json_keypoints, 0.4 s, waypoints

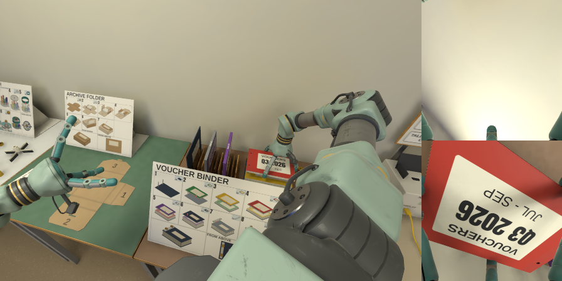R 244 -710 70, 0 0 -100, 90 44 0, 142, tips 0 -87 143, 80 46 140, -81 47 139. L 542 -147 363, -8 -100 0, 50 -4 -87, 142, tips 0 108 128, 95 -55 129, -96 -55 128. Base. Head -49 40. Camera 82 -68 725, 50 -57 -65, -75 -66 0
{"right": {"points": [243.4, -709.8, 189.7, 171.4, -745.6, 69.3, 316.5, -673.5, 70.1], "thumb": [0.0, -87.2, 142.8], "index": [79.6, 45.9, 140.3], "middle": [-80.9, 46.5, 139.3]}, "left": {"points": [551.4, -26.9, 363.3, 582.1, -149.6, 292.8, 501.1, -143.5, 433.1], "thumb": [0.0, 107.6, 127.6], "index": [95.3, -55.2, 128.6], "middle": [-95.8, -55.4, 128.3]}, "base": [0.0, 0.0, 0.000], "head": [-0.853, 0.704]}

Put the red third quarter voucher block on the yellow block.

{"right": {"points": [243.2, -709.6, 166.9, 171.4, -745.4, 46.3, 316.6, -673.3, 47.4], "thumb": [0.0, -79.2, 145.9], "index": [51.7, 37.8, 149.3], "middle": [-52.6, 38.1, 149.4]}, "left": {"points": [551.4, -26.9, 363.3, 582.1, -149.5, 292.8, 501.1, -143.4, 433.1], "thumb": [0.0, 108.8, 126.5], "index": [94.9, -55.3, 129.0], "middle": [-96.1, -55.3, 127.7]}}
